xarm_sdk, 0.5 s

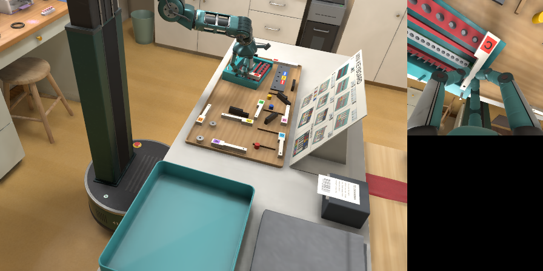R 439 172 842, 2 6 -100, -21 -98 -6, 9, tips 0 -19 153, 8 5 149, -8 5 149. Base. Camera 542 -1119 1575, -14 74 -65, 97 24 7
arm.set_servo_cartesian([438.6, 172.2, 842.4, -176.3, -0.3, -12.2])
arm.set_gripper_position(49)
arm.move_thumb(0.0, -19.1, 152.6)
arm.move_index(8.1, 4.7, 148.7)
arm.move_middle(-8.0, 4.6, 148.8)
base.move(0.0, 0.0, 0.0)

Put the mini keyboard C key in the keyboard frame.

arm.set_servo_cartesian([438.6, 172.2, 842.6, -176.3, -0.3, -12.2])
arm.set_gripper_position(96)
arm.move_thumb(0.0, -23.7, 152.0)
arm.move_index(12.2, 7.3, 148.9)
arm.move_middle(-11.8, 7.1, 148.9)
base.move(-0.1, 0.0, 0.0)
